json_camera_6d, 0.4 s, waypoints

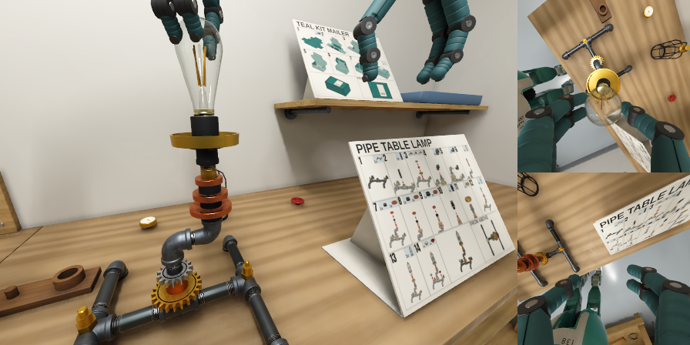R 193 -139 262, 0 96 27, 100 -1 2, 66, tips 0 -42 146, 12 41 147, -12 41 147. L -71 -159 228, 1 96 27, 18 -27 95, 44, tips 0 31 146, 12 -30 146, -12 -30 146. Base. Head -4 16. Camera 311, 0 -96 -28
{"right": {"position": [0.193, -0.139, 0.262], "rotation": [-0.024, -0.271, 0.962, 1.000, -0.007, 0.023], "gripper": 0.066, "thumb": [0.000, -0.042, 0.146], "index": [0.012, 0.041, 0.147], "middle": [-0.012, 0.041, 0.147]}, "left": {"position": [-0.071, -0.159, 0.228], "rotation": [-0.984, -0.039, 0.172, 0.176, -0.272, 0.946], "gripper": 0.044, "thumb": [0.000, 0.031, 0.146], "index": [0.012, -0.030, 0.146], "middle": [-0.012, -0.030, 0.146]}, "base": [0.000, 0.000, 0.000], "head": [-0.070, 0.279]}

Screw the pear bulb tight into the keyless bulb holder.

{"right": {"position": [0.193, -0.139, 0.262], "rotation": [-0.033, -0.272, 0.962, 0.999, -0.012, 0.031], "gripper": 0.066, "thumb": [0.000, -0.043, 0.146], "index": [0.012, 0.041, 0.147], "middle": [-0.012, 0.041, 0.147]}, "left": {"position": [-0.070, -0.156, 0.225], "rotation": [-0.984, -0.040, 0.176, 0.180, -0.267, 0.947], "gripper": 0.030, "thumb": [0.000, 0.021, 0.143], "index": [0.012, -0.022, 0.145], "middle": [-0.012, -0.023, 0.145]}, "base": [0.000, 0.000, 0.000], "head": [-0.070, 0.279]}
